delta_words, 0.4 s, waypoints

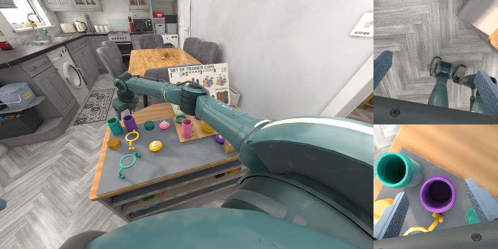R -318 389 532, -36 91 22, 53 0 85, 76. L -460 314 49, 0 100 -1, 71 1 70, 110. Base. Head -38 41. Camera 513, 0 66 75, 100 0 0

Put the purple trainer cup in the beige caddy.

R down 57 tipaway 0 L right 0 B500500500 E501500
